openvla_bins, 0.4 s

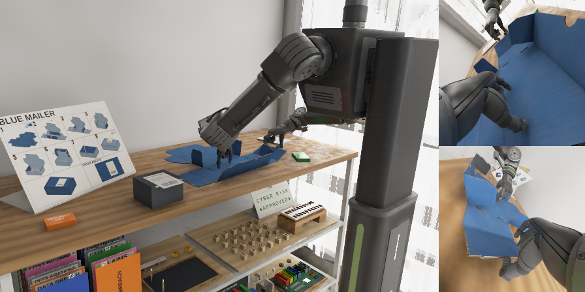R 237 7 1650, -32 93 21, -93 -25 -28, 28, tips 13 12 90, 13 68 91, 5 37 62, -8 34 56, -18 33 50. L 22 71 1484, -3 96 28, -56 22 -80, 48, tips 12 2 104, 12 -80 105, 5 -37 63, -8 -34 55, -17 -33 50. Base. Camera 487, 2 -96 -27

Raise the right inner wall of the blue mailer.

118 113 107 129 98 119 82 127 125 129 128 127 128 128 128 128 128 128 128 128 128 128 128 128 128 128 128 128 105 128 128 128 129 128 128 128 128 128 128 128 128 128 128 128 128 128 128
